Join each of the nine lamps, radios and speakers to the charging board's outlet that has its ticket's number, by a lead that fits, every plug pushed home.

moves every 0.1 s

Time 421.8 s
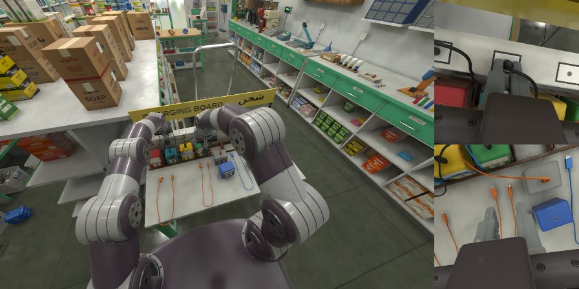C548 R487638375494594534598500519026e520550303 L424652407485585550596500529010e440580313

L501511499
hold
hold
L501506498
L501504498
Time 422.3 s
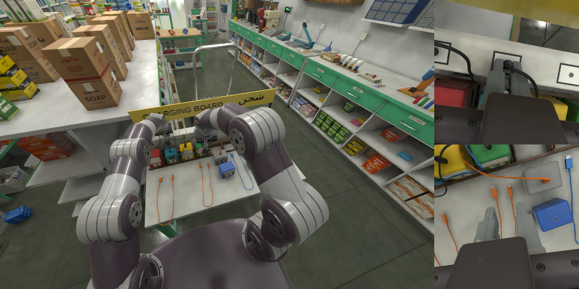C548 R487638375494594534598500519026e520550303 L424653407485585550595500530010e440581313

hold
hold
L501501498499500500515
L501500498
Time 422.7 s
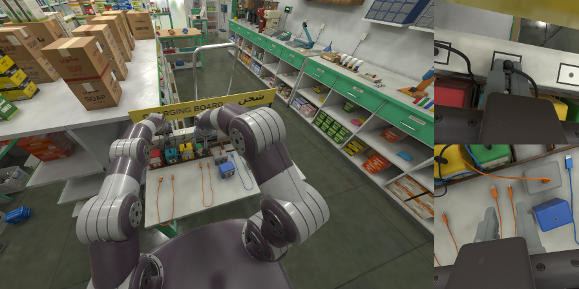C548 R487638375494594534598500519026e520550302 L424653407485585550596500530010e440581313

R502499500 L501498498
R505499501500501501500 L501494496
R510499503501503501500 L503487490
R514499504501504500500 L505478481
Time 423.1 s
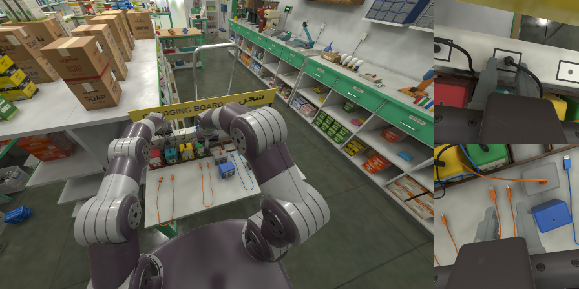C548 R489638375494594535598500517026e521550302 L425651404485586549596500530025e441578310

R512499503 L506470463498498499500
R507499501500501500500 L506469444495496498500
L504475428492494497500
L502485421490492496500
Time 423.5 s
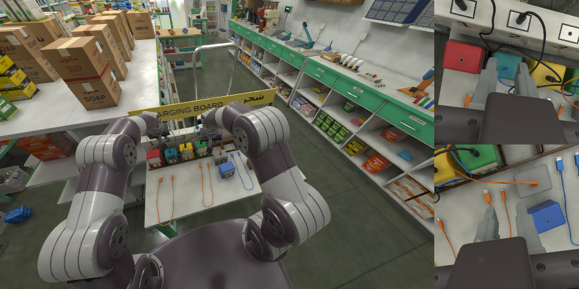C548 R492638377494594535599500515026e522550302 L427639383484588544594499534025e442560294

L500493425490492496500
L500498437490493497500
L500500460493495498500
L500500483
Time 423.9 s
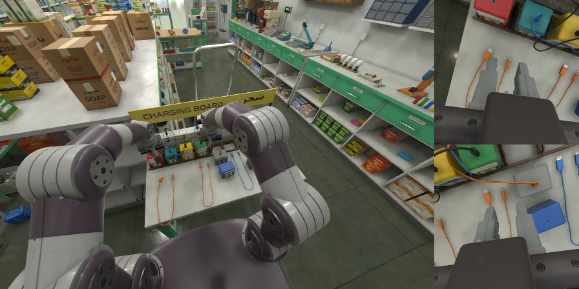C548 R492638377494594535599500515026e522550303 L427637358485593533590500543025e443550279

L500500494497499499500
hold
hold
R501499498
